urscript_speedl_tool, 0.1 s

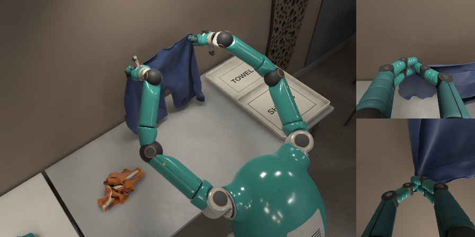R -3 1070 1388, -59 45 67, -75 0 -66, 0, tips 0 -2 145, 12 -2 144, -12 7 148. L -289 1075 1191, -51 45 74, 82 0 57, 0, tips 0 4 142, 12 -5 145, -12 -7 145. Base. Camera 2367, -6 77 63, 100 7 0

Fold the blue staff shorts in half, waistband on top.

speedl(in_tool([0.000, 0.000, 0.000, 0.00, 0.00, 0.00]), a=5) # right
rq_move(255) # right
set_thumb([0.000, 0.000, 0.000]) # right
set_index([0.000, 0.000, 0.000]) # right
set_middle([0.000, 0.000, 0.000]) # right
speedl(in_tool([0.000, 0.000, 0.000, 0.00, 0.00, 0.00]), a=5) # left
rq_move(255) # left
set_thumb([0.000, 0.000, 0.000]) # left
set_index([0.000, 0.000, 0.000]) # left
set_middle([0.000, 0.000, 0.000]) # left
set_base([0.000, 0.000, 0.00])
